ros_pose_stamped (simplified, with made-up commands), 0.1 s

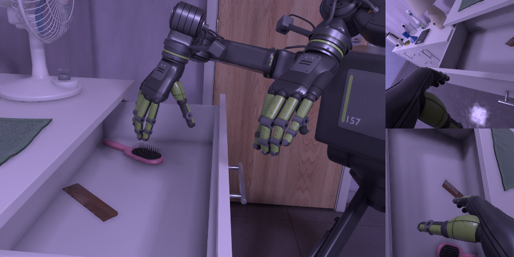R 439 -313 172, -33 -16 -93, 94 1 -34, 82, tips 65 25 119, 23 121 117, 4 123 123, -13 116 119, -29 105 102. L 426 -16 229, 0 0 -100, -100 0 0, 96, tips 15 12 123, 21 -106 124, 4 -106 125, -13 -107 122, -28 -104 102. Camera 907 298 443, -62 -70 -35, -76 65 4
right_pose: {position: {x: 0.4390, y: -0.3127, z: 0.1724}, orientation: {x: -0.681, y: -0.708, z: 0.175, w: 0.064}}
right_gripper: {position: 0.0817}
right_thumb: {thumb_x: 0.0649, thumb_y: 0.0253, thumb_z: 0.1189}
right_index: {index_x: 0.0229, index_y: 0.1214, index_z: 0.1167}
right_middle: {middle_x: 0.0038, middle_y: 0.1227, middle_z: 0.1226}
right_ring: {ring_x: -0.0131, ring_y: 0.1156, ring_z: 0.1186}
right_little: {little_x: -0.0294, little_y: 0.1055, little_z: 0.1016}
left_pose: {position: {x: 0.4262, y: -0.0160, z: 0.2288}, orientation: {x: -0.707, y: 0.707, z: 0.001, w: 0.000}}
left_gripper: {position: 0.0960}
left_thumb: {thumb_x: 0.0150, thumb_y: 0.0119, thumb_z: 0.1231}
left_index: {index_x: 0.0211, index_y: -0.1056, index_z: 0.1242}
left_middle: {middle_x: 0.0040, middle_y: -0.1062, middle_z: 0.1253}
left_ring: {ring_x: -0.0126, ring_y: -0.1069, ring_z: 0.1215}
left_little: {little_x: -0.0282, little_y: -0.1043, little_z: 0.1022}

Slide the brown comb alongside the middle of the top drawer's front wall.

right_gripper: {position: 0.0341}
right_thumb: {thumb_x: 0.0609, thumb_y: 0.1001, thumb_z: 0.0762}
right_index: {index_x: 0.0270, index_y: 0.1431, index_z: 0.0980}
right_middle: {middle_x: 0.0039, middle_y: 0.1517, middle_z: 0.1032}
right_ring: {ring_x: -0.0168, ring_y: 0.1428, ring_z: 0.1002}
right_little: {little_x: -0.0391, little_y: 0.1217, little_z: 0.0869}
left_pose: {position: {x: 0.4263, y: -0.0159, z: 0.2288}, orientation: {x: -0.707, y: 0.707, z: 0.001, w: 0.000}}
